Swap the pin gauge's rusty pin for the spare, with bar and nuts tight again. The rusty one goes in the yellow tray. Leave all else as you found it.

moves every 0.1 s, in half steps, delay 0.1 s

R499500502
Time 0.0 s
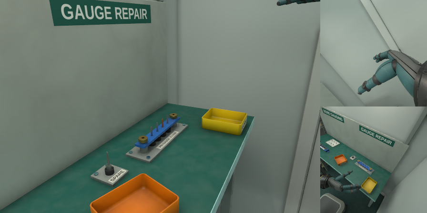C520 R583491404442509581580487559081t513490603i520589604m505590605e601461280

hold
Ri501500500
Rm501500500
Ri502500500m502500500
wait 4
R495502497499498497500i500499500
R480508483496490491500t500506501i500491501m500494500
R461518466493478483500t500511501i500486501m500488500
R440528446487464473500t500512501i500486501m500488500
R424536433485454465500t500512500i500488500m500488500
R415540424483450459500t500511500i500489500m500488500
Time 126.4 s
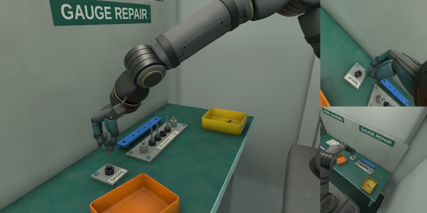C520 R468565365500600500414500550004t512530605i520546606m505547605e565487361

R572484608
R575496611
R575500611
R574500613
R573500610
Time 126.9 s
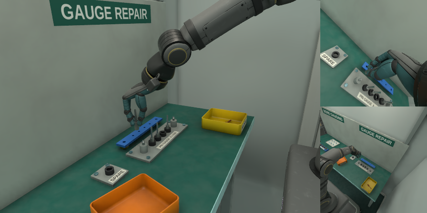C520 R484561387500600500413500550004t512530605i520546606m505547605e578481364

R569512606
R562528593
R544550563
R522564532501500498500
R508562511
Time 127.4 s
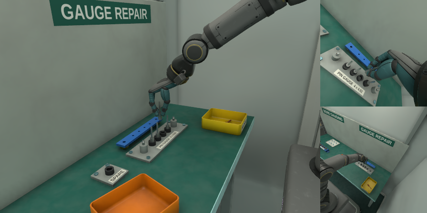C520 R499565408500600500414500550004t512530605i520546606m505547605e585480368

R501548503
R500528500
hold
hold
hold
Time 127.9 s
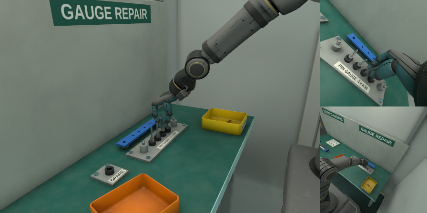C520 R500575409500600500414500550004t512530605i520546606m505547605e581482371

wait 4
R500502500
R500508500
R500516500
R499520502
R500520500
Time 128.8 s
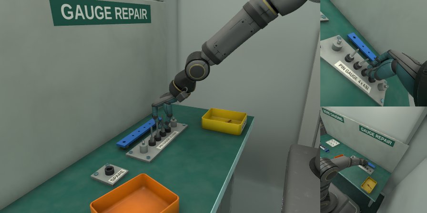C520 R500576409500600500414500550004t512530605i520546606m505547605e580482371

hold
hold
hold
hold
R499500502t501506498i499496499m500497499
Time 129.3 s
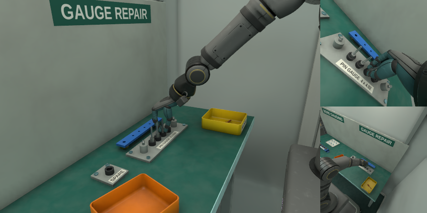C520 R500579409500600500414500550004t512530605i520546606m505547605e579483371

Rt500500499i500499500m500499500
Rt500499500i500501500m500501500
Rt500499500i500502500m500502500
Rt500499500i500503500m500503500
Rt500498500i500503500m500503500
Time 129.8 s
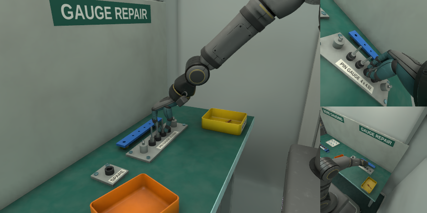C520 R500579409500600500414500550008t512528605i521548606m506549606e579483372

Rt500492500i499509500m500508500
Rt501488500i499514500m500513500
Rt501484500i500517500m500516500
Rt500483499i500518499m500518499
Rt500487499i500513499
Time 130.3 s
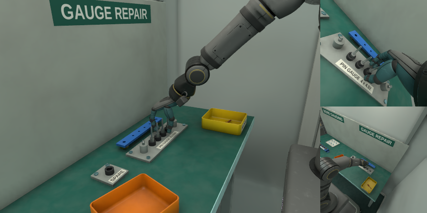C520 R500579409500600500414500550032t513517605i520561606m506561606e579483372

Rt500492500m500508500
hold
hold
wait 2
R500488500
R500466500
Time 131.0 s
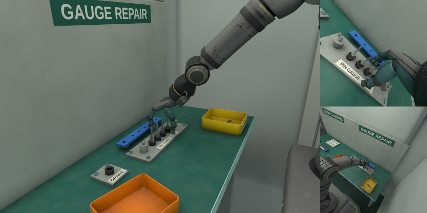C520 R500579409500600500414500550058t513504605i520574605m506575606e579483372

R491442504e529490504
R473426508
R448436518
R421462526
R415502528
